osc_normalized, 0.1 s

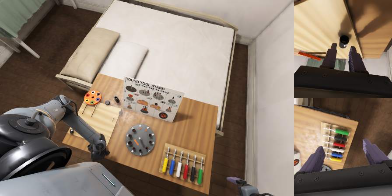R 300 -400 318, 0 0 -100, -71 -71 0, 94. L 20 371 46, 9 64 -76, -99 14 0, 32. Base. Camera 204 34 1012, 29 22 -93, 61 -79 0

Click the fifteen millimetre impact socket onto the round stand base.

[0.000, 0.000, 0.000, 0.000, 0.000, 0.000, -1.00, 0.001, 0.000, -0.034, 0.000, 0.000, 0.000, 0.32, 0.000, 0.000, 0.000]
